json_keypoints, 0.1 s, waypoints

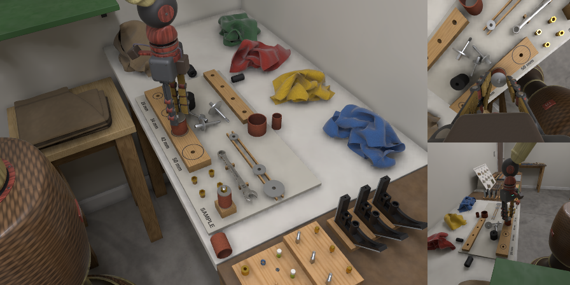R 511 57 98, 0 0 -100, -65 -76 0, 38. Base. Camera 310 -681 705, 27 67 -69, 90 -43 -7
{"arm": {"points": [510.5, 57.5, 218.4, 529.5, 79.4, 98.3, 491.9, 35.2, 98.4]}, "base": [0.0, 0.0, 0.000]}

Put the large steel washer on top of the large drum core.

{"arm": {"points": [509.7, 57.6, 218.6, 533.4, 83.5, 98.8, 488.0, 31.3, 98.5]}, "base": [-0.3, 0.0, 0.000]}
